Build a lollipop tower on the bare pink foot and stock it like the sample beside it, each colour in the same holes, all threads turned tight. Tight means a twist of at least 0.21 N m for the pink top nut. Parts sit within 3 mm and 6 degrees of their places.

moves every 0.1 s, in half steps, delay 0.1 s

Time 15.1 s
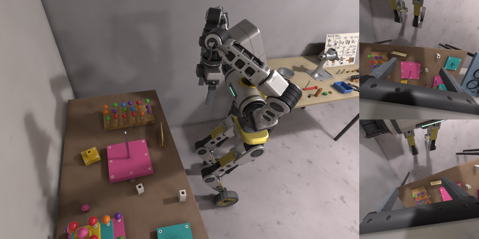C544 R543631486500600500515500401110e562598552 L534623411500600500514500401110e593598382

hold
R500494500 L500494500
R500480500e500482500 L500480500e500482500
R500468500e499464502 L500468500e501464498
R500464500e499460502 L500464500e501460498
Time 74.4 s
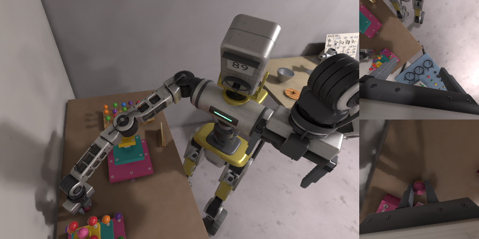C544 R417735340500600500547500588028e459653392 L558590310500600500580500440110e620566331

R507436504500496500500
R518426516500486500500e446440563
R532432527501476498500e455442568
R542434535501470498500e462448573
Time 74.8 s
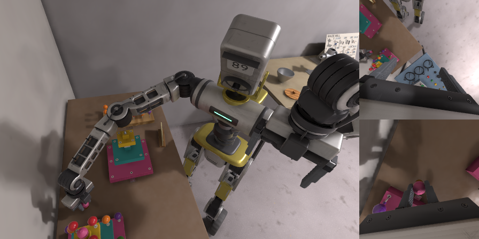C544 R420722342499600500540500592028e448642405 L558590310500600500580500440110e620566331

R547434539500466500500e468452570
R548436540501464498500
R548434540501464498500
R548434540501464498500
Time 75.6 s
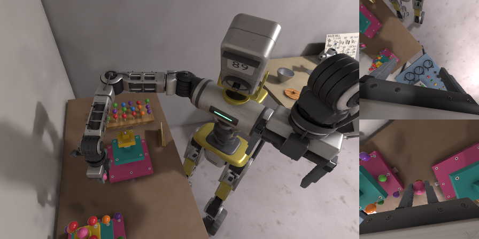C544 R440694359500600500489500599028e442627431 L558590310500600500580500440110e620566331

R536444551501464498500
R530450557498464499500
R526454564500464500500e508482566
R519460571501464498500
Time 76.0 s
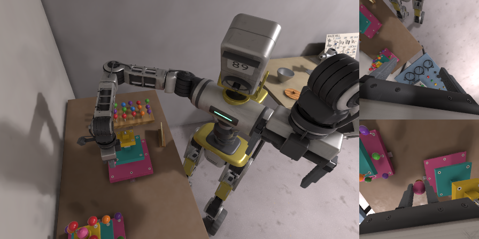C544 R449681373499600499459500591028e443624445 L558590310500600500580500440110e620566331

R513464577501464498500
R510468582501464498500
R509468584501464498500
R509470584501466498500
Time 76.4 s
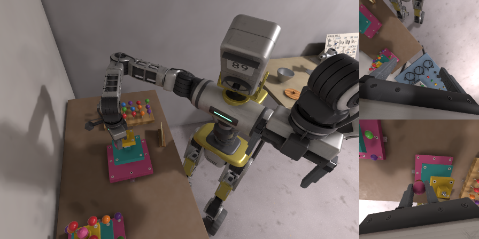C544 R451674388500600500439500579028e447625462 L558590310500600500580500440110e620566331

R508470581500466500500
R507490564502472501500
R505516541502482501500
R502522520501492498500
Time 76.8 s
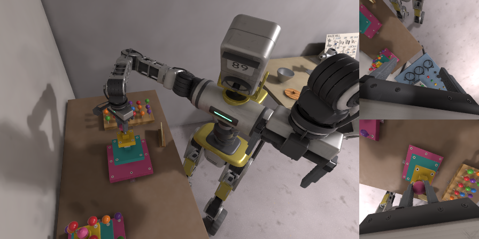C544 R453671403500600500423500563028e454629475 L558590310500600500580500440110e620566331

hold
R500502500500500500500
hold
hold
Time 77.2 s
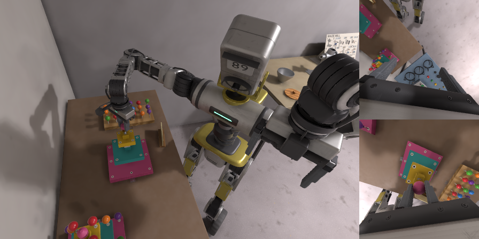C544 R453673405500600500421500562028e455629476 L558590310500600500580500440110e620566331

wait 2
R500504500
R500510500
R500514500
R500514500
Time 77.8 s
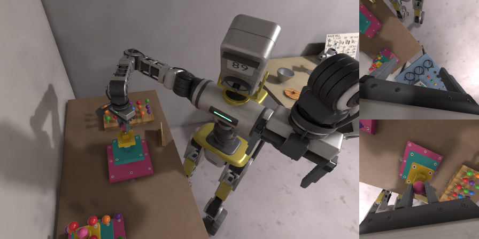C544 R453674405500600500421500562028e455629476 L558590310500600500580500440110e620566331

R500512500
R500510500
R500506500
hold
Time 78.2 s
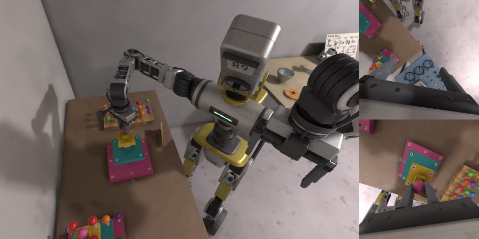C544 R453677405500600500421500562028e455629477 L558590310500600500580500440110e620566331

hold
R498504499500544500500
R498504499500590500500
R498504499500608500500
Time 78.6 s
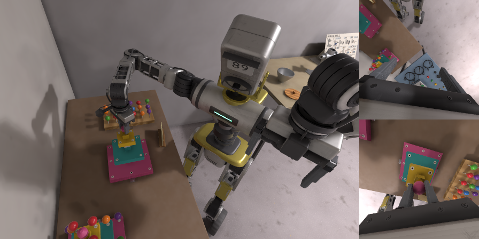C544 R453677405500600500445500583028e455629477 L558590310500600500580500440110e620566331

R500504500500610500500
R500504500500610500500
R498504499500610500500
R499502497500610500500
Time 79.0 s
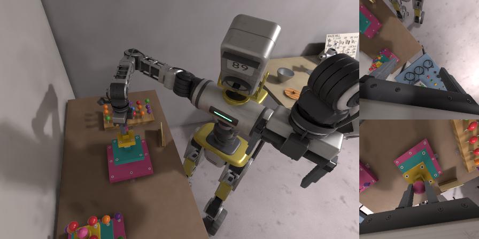C544 R453677405500600500532500595028e455629477 L558590310500600500580500440110e620566331

R499502497500610500500
R499502497500610500500
R499502497500610500500
R499502497500610500500
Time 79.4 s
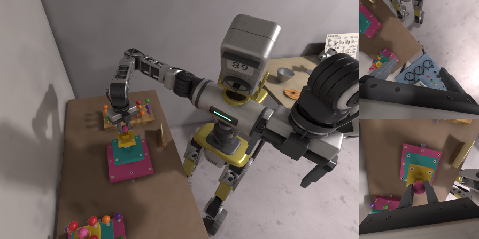C544 R453677405500600500591500541028e455629477 L558590310500600500580500440110e620566331

R499502497500610500500
R499502497500610500500
R498502496501610498500
R498502496501610498500
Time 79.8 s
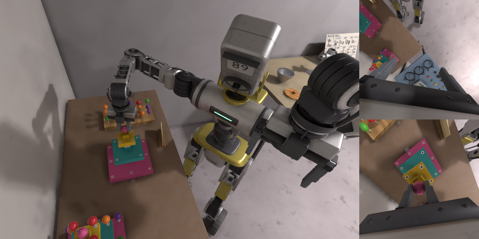C544 R453677405500600500596500472028e455629477 L558590310500600500580500440110e620566331

R498502496500612500500
R498502496500612500500
R497502498500610500500
R497502498500610500500
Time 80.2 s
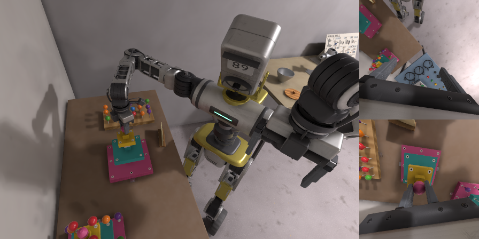C544 R453677405500600500545500411028e455629477 L558590310500600500580500440110e620566331

R497502498500610500500
R497502498500610500500
R497502498500610500500
R497502498500610500500
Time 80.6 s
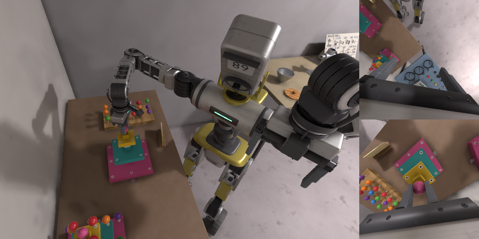C544 R453677405500600500456500410028e455629477 L558590310500600500580500440110e620566331

R497502498500610500500
R496502500500610500500
R497502501500604500500
R497502501500566500500
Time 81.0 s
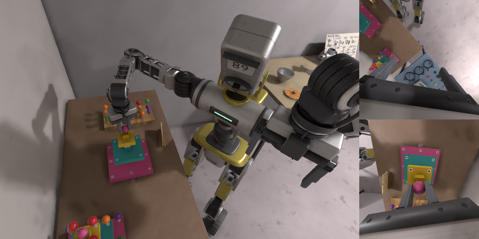C544 R453677405500600500409500459028e455629477 L558590310500600500580500440110e620566331

R497502501501524498500
hold
hold
R497502501500500500511
hold
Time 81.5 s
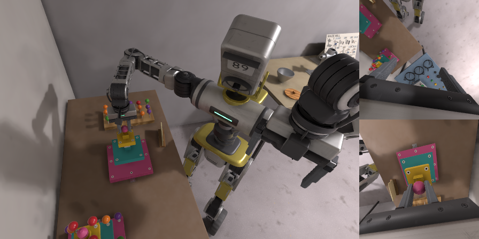C544 R453677405500600500405500469033e455629477 L558590310500600500580500440110e620566331

hold
hold
hold
hold
hold
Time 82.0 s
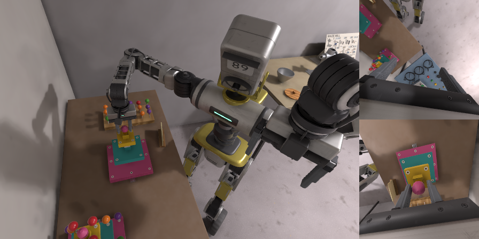C544 R453677405500600500405500469039e455629477 L558590310500600500580500440110e620566331

R500500500500458500500
R501500498500414500500
R501500498500396500500
R500500500500396500500
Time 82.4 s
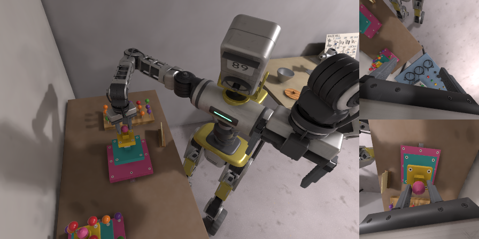C544 R453677405500600500440500420039e455629477 L558590310500600500580500440110e620566331

R499500502500396500500
R500500500500396500500
R500500500500394500500
R500500500500394500500
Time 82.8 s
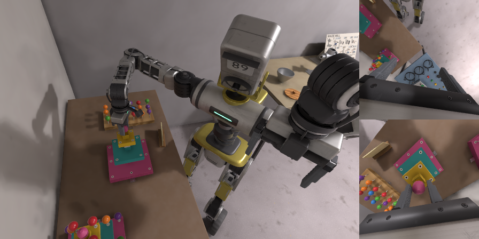C544 R453677405500600500515500401039e455629477 L558590310500600500580500440110e620566331

R500500500500396500500
R500500500500396500500
R500500500500396500500
R500500500500396500500
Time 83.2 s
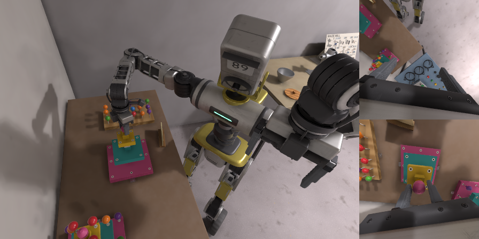C544 R453677405500600500580500440039e455629477 L558590310500600500580500440110e620566331

R500500500500396500500
R500500500500396500500
R500500500500394500500
R500500500500394500500
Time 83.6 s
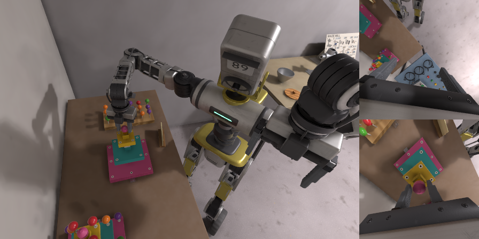C544 R453677405500600500599500515039e455629477 L558590310500600500580500440110e620566331

R500500500500396500500
R500500500500396500500
R500500500500396500500
R500500500500396500500
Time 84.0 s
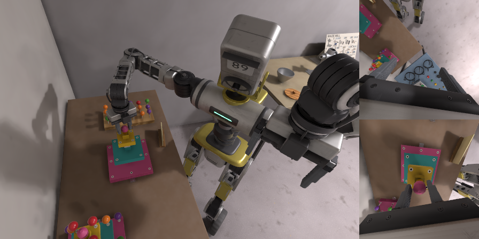C544 R453677405500600500567500574039e455628477 L558590310500600500580500440110e620566331

R500500500500396500500
R500500500500396500500
R500500500500394500500
R500500500500394500500
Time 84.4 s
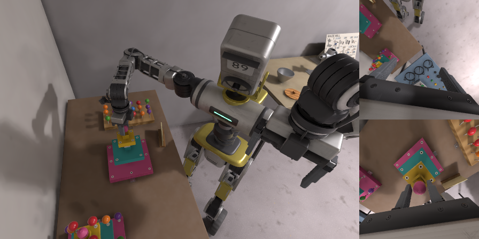C544 R453677405500600500485500599039e455628477 L558590310500600500580500440110e620566331

R500500500500396500500
R500500500500404500500
R500500500500440500500
R500500500500478500500
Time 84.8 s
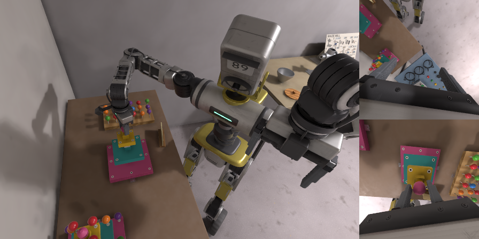C544 R453677405500600500436500577039e455628477 L558590310500600500580500440110e620566331

hold
hold
R500500500500500500461
hold
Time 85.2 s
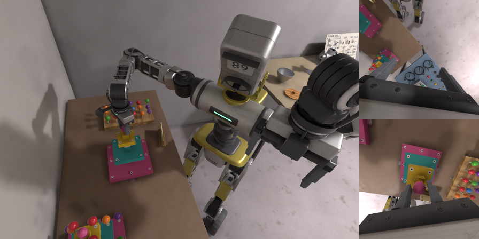C544 R453677405500600500434500575031e455628477 L558590310500600500580500440110e620566331

hold
hold
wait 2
R500500500500544500500
R500500500500588500500
